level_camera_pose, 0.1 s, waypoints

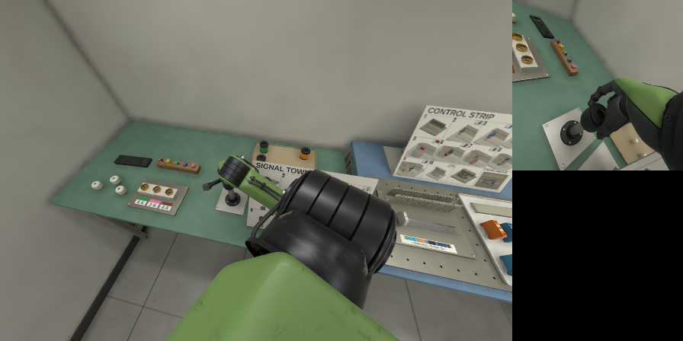R -109 567 360, 0 100 0, -34 0 94, 21, tips -6 22 125, 35 70 126, 6 45 69, -10 42 62. Base. Head -52 54. Camera 734, 0 81 59, 100 0 0
R473642340500600500466500594021t500500500i500500500m500500500r500500500 B500500500 E500500

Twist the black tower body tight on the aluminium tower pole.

R473642340500600500467500594006t514511500i491489498r500500499 E501500
